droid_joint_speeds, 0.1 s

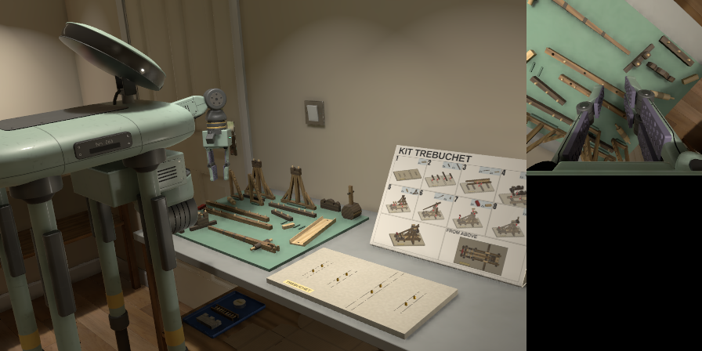R joints -92 112 67 111 55 105 118, 549 187 998, -10 -6 -99, -56 83 0, 28. Torso joints 588. Base. Camera -460 -1110 1454, 65 71 -28, 71 -69 -8

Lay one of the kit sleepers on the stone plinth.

[0.47, 0.14, 0.42, 0.02, 0.17, -0.52, -1.15, 0.76, 0.005, 0.000, 0.000, 0.00]
